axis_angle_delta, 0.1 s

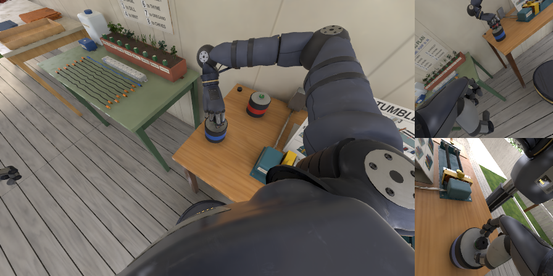R 427 -221 961, 0 0 -100, -98 21 0, 42, tips 15 18 125, 24 75 126, 7 75 126, -10 40 66, -21 39 59. L 390 402 1040, 0 0 -100, -50 86 0, 21, tips 17 -22 106, 17 -73 107, 6 -43 74, -10 -40 66, -22 -39 59. Base. Camera 112 -29 1406, 47 -22 -85, -43 -90 0

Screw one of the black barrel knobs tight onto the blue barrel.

right position: 0.0 -0.1 0.2; rotation: -0.59 -0.41 -0.69 0.1; gripper: 3.0; thumb: 0.0 0.6 0.0; index: 0.0 -0.5 0.0; middle: 0.0 -0.6 0.0; ring: 0.0 0.0 0.0; little: 0.0 0.0 0.0
left position: 0.0 -0.1 0.0; gripper: 2.2; thumb: -0.1 0.1 0.0; index: 0.0 -0.1 0.0; middle: 0.0 0.0 0.0; ring: 0.0 0.0 0.0; little: 0.0 0.0 0.0
base: 0.0 0.0 0.0
